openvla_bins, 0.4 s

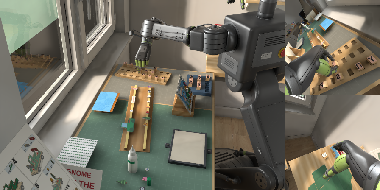R 513 -497 1666, -1 84 54, -39 -50 77, 96, tips 15 -12 123, 21 106 124, 4 106 125, -13 107 122, -28 104 102. L -13 -147 1718, -2 83 55, 34 -51 79, 10, tips 15 -28 124, 15 -64 126, 6 -43 74, -10 -40 66, -21 -39 60. Base. Camera 853, 1 -84 -55

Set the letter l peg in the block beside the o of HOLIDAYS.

128 128 128 128 128 128 255 128 128 128 128 128 128 128 128 128 128 128 128 128 128 128 128 130 129 128 128 128 0 128 128 128 129 130 128 128 128 128 128 128 128 128 128 128 128 128 128
